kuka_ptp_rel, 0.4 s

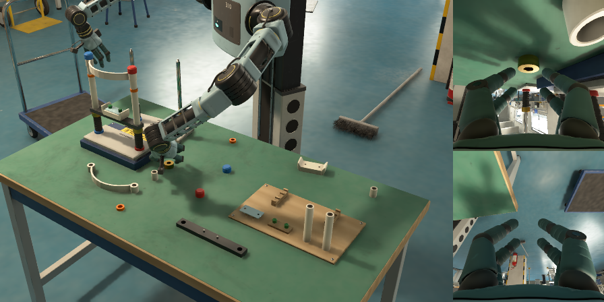R joints 95 61 -119 68 97 -91 78, 434 -495 908, -37 -11 -92, 29 -96 -1, 29, tips 18 -23 131, 19 23 131, -19 23 131, -19 -22 131. L joints 71 38 -114 74 -44 58 -23, 401 117 778, -38 -57 -73, 84 -55 0, 40, tips 18 28 131, 19 -28 131, -19 -28 130, -19 28 130. Torso joints 727. Base. Camera 977 1629 1787, -40 -75 -52, -88 47 0

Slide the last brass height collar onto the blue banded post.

R: GRIP(29.6)
L: PTP_REL {A1 -0.34, A2 -0.25, A3 0.13, A4 -0.48, A5 0.00, A6 0.02, A7 -0.21}
L: GRIP(42.9)
L: SET_thumb({thumb_x 0.0, thumb_y 4.5, thumb_z 2.7})
L: SET_index({index_x 0.0, index_y -9.2, index_z 1.8})
L: SET_middle({middle_x 0.0, middle_y -9.3, middle_z 1.8})
L: SET_ring({ring_x 0.0, ring_y 9.3, ring_z 1.8})
